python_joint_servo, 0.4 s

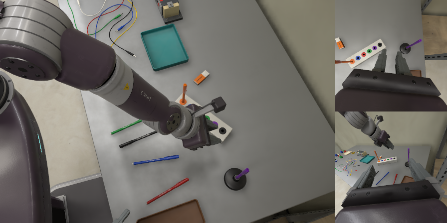R joints 50 60 38 128 -81 -84 137, 312 -149 1065, 78 60 -18, 60 -80 -4, 94. L joints -22 18 73 59 -120 10 -47, 535 31 1010, 58 -7 -81, -12 -99 0, 28. Torso joints 873. Camera 364 -160 1721, 10 37 -92, 96 -26 0
right.servo_j([0.875, 1.045, 0.664, 2.228, -1.413, -1.474, 2.386])
right.gripper.move(0.094)
left.servo_j([-0.386, 0.316, 1.276, 1.027, -2.088, 0.172, -0.829])
left.gripper.move(0.028)
torso.move(0.873)

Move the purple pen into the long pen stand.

right.servo_j([0.874, 1.045, 0.664, 2.228, -1.413, -1.474, 2.386])
left.servo_j([-0.496, 0.610, 0.941, 1.018, -2.003, 0.135, -0.945])
